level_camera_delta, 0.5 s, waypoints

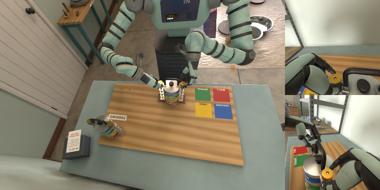R -26 591 391, 48 82 31, 53 0 -85, 16, tips 11 19 104, 13 60 105, 5 37 58. L 89 591 375, -53 81 -23, -41 0 91, 13, tips 14 -23 104, 14 -60 105, 5 -36 60. Base. Camera 775, -17 86 48, 98 19 0

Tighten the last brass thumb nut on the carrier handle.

R501500501500498500502t501498501i500501500m500500505 L501500501500498499499t500501500i500502500m500500499 B500500500
